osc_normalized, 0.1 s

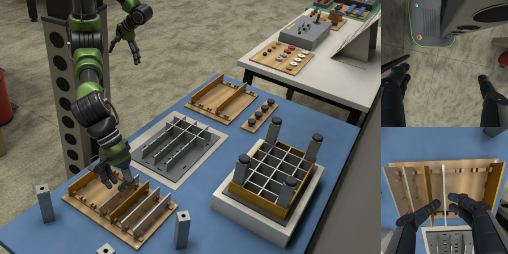R 346 -502 88, 0 1 -100, -99 15 0, 14, tips 0 -16 145, 12 15 147, -12 15 147. L -49 223 78, -10 0 -99, -99 5 10, 126, tips 0 75 145, 12 -74 147, -12 -74 147. Base. Camera 727 -1098 822, -24 77 -60, 93 36 9

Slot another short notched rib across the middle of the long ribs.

[0.002, -0.004, -0.055, 0.002, -0.004, -0.004, 0.79, 0.000, 0.000, 0.000, 0.000, 0.000, 0.000, 0.000, 0.000, 0.000, 0.000, 0.000, 0.000, 0.000, 0.000, 0.000, -1.00, 0.000, 0.000, 0.000, 0.000, 0.000, 0.000, 0.000, 0.000, 0.000, 0.000, 0.000, 0.000]
